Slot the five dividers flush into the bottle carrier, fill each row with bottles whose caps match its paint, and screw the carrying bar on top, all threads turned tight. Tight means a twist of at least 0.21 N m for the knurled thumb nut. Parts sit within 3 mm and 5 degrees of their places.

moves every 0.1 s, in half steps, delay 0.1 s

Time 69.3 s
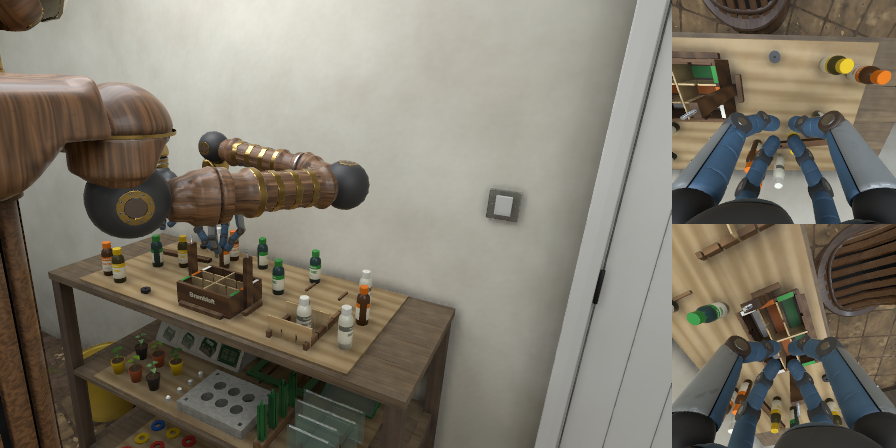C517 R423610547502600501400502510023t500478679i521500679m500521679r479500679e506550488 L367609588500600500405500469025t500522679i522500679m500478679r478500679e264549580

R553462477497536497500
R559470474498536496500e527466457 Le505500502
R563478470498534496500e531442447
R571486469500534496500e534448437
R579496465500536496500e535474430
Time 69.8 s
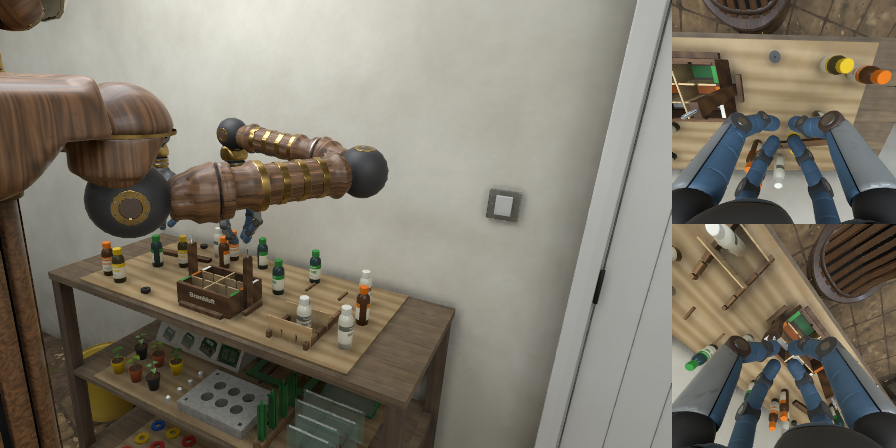C517 R439601540505600498410505543023t500478679i521500679m500521679r479500679e514540476 L367609588500600500405500469025t500522679i522500679m500478679r478500679e264549579

R584504463498536496500e535494426
R588508461499534498500
R592512460500534496500
R592514460500536496500
R590512461500534496500e521502423
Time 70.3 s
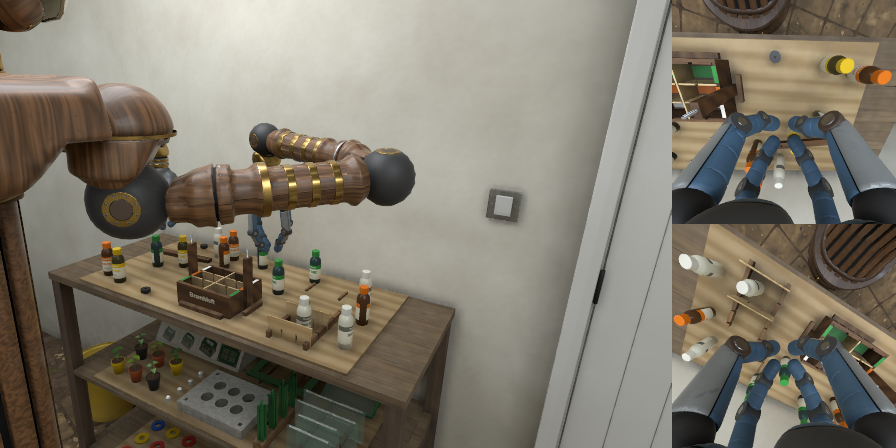C517 R464603530507600497430507571023t500478679i521500679m500521679r479500679e524538454 L367609588500600500405500469025t500522679i522500679m500478679r478500679e264549579

R588514461500534496500e517498425
R582520464501536493500
R568534470501534493500
R548546479502532495500
R527550488500528496500
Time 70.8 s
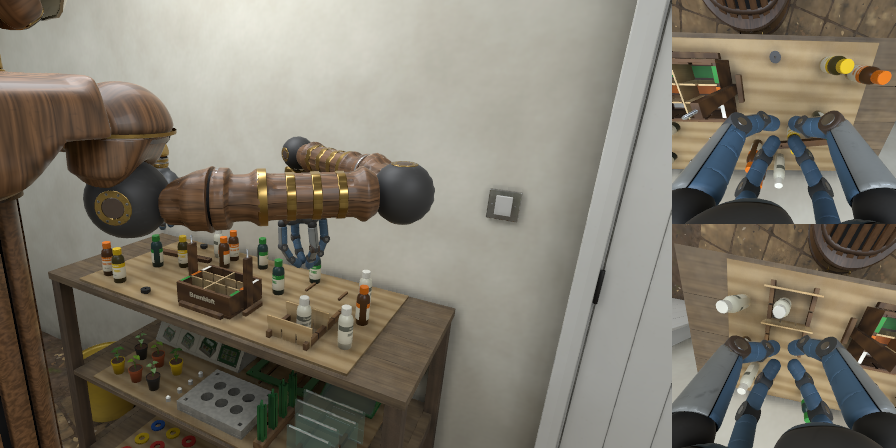C517 R486611521509599495458508590023t500478679i521500679m500521679r479500679e528540433 L367609588500600500405500469025t500522679i522500679m500478679r478500679e264549579

R512548493500522496500
R503532497501514497500e500512504
R499512498e500500504
Re500500504
hold
